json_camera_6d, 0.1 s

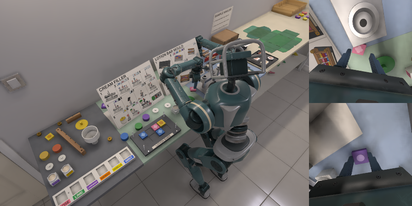R 377 -386 1738, 4 67 74, -33 -69 64, 43. L 306 -144 1465, 4 67 74, 7 73 -68, 55. Base. Camera 1056, -5 -68 -73
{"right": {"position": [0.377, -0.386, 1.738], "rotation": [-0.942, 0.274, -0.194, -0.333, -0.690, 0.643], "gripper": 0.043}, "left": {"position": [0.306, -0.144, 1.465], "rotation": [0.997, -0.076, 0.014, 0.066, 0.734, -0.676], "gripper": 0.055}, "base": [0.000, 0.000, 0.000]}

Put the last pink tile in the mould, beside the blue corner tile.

{"right": {"position": [0.377, -0.391, 1.732], "rotation": [-0.942, 0.274, -0.195, -0.333, -0.690, 0.643], "gripper": 0.034}, "left": {"position": [0.306, -0.144, 1.465], "rotation": [0.995, -0.100, -0.025, 0.057, 0.735, -0.676], "gripper": 0.055}, "base": [0.000, 0.000, 0.000]}
